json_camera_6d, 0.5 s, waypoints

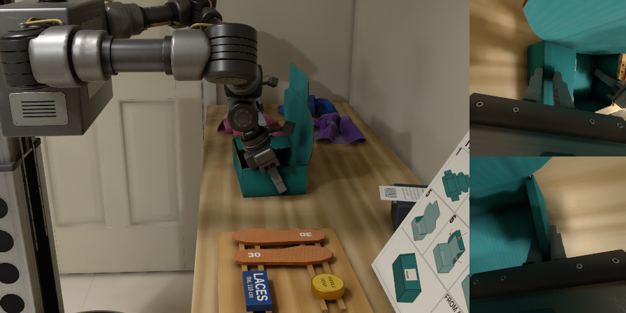R 112 72 1305, 45 82 34, 9 34 -94, 9. L 93 -65 1512, 43 89 -14, -10 -10 -99, 18. Base. Camera 538, -1 -94 -34
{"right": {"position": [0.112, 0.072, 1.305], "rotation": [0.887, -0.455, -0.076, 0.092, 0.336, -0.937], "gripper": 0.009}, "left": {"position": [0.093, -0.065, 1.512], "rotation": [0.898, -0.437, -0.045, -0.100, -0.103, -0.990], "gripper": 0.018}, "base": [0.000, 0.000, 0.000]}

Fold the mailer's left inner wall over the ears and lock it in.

{"right": {"position": [0.115, 0.075, 1.307], "rotation": [0.873, -0.479, -0.089, 0.089, 0.336, -0.938], "gripper": 0.000}, "left": {"position": [0.091, -0.054, 1.513], "rotation": [0.906, -0.421, -0.048, 0.015, 0.146, -0.989], "gripper": 0.017}, "base": [0.000, 0.000, 0.000]}
